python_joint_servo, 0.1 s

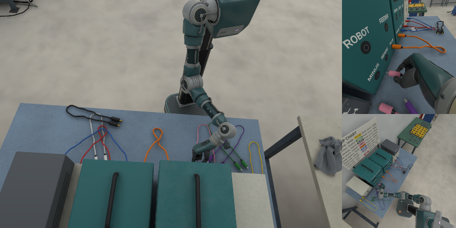R joints 27 6 -13 74 -40 -90 134, 630 -294 57, 59 -25 -76, -40 -92 0, 4, tips 15 34 124, 17 61 125, 7 44 63, -10 41 56, -22 41 51. Torso joints 784. Base. Camera 854 -593 1108, -44 21 -87, 31 95 8
arm.servo_j([0.463, 0.111, -0.228, 1.289, -0.704, -1.572, 2.340])
arm.gripper.move(0.004)
arm.move_thumb(0.015, 0.034, 0.124)
arm.move_index(0.017, 0.061, 0.125)
arm.move_middle(0.007, 0.044, 0.063)
arm.move_ring(-0.010, 0.041, 0.056)
arm.move_little(-0.022, 0.041, 0.051)
torso.move(0.784)
base.move(0.000, 0.000, 0.000)

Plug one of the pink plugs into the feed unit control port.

arm.servo_j([0.450, 0.152, -0.219, 1.456, -0.676, -1.676, 2.236])
arm.gripper.move(0.000)
arm.move_thumb(0.017, 0.049, 0.119)
arm.move_index(0.018, 0.046, 0.120)
arm.move_middle(0.007, 0.045, 0.062)
arm.move_ring(-0.011, 0.043, 0.056)
arm.move_little(-0.022, 0.042, 0.050)
